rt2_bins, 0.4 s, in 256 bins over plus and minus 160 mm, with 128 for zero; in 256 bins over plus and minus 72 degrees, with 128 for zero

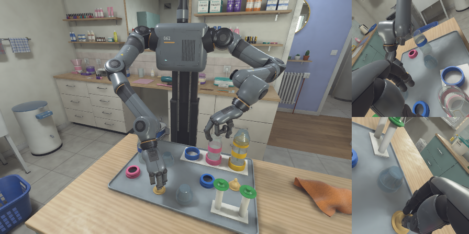R 631 26 49, 0 0 -100, 82 57 0, 4, tips 17 36 124, 24 56 125, 6 59 125, -13 41 60. L 483 232 192, 0 1 -100, -34 94 1, 57, tips 17 -9 124, 27 -82 125, 6 -82 124, -13 -41 60. Camera 1074 185 550, -88 -19 -44, -21 98 0

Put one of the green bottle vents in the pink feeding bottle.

0 128 128 128 128 128 128 255 128 128 128 128 128 128 128 128 128 128 128 128 204 134 124 128 128 128 103 128 128 128 128 128 128 128 128 128 128 128 130
